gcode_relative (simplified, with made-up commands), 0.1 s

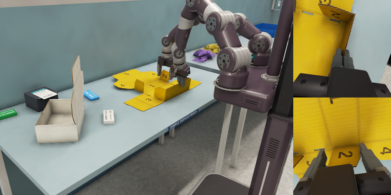R 570 -120 46, 3 0 -100, 100 -6 3, 81. L 392 -20 65, 2 -35 -94, -100 1 -2, 6. Base. Camera -254 1195 601, 54 -73 -42, -80 -60 3

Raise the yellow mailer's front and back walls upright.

T1 G91 G1 X-8.0 Y0.5 Z8.4 A0.1 B0.1 C0.0 S79.5
T2 G91 G1 X0.0 Y0.0 Z0.0 A0.0 B0.0 C0.0 S0.0
